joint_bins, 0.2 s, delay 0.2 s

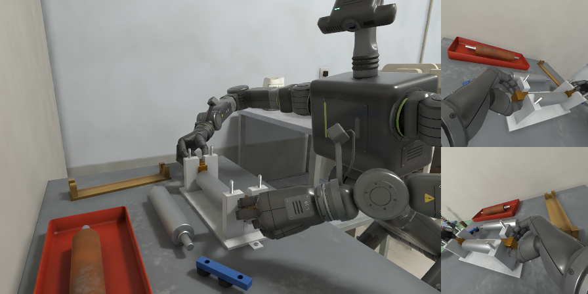R joints 88 75 -91 121 -90 12 -120, 486 -154 79, 2 88 -48, 100 0 4, 23, tips 15 28 124, 23 65 125, 5 65 125, -10 42 56, -22 42 51. L joints 86 75 -89 125 66 -15 85, 481 146 79, 5 -87 -49, -100 -4 -2, 23, tips 15 -27 125, 23 -64 126, 6 -64 126, -10 -43 56, -22 -42 51. Torso joints 178. Base. Camera 738 584 340, -39 -88 -27, -92 40 0

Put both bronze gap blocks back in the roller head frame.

128 128 128 128 128 128 128 80 128 125 128 128 130 128 128 131 128 128 128 128 128 128 128 128 128 128 128 128 128 128 79 128 131 128 128 126 128 128 126 128 128 128 128 128 128 128 128 128 128 128
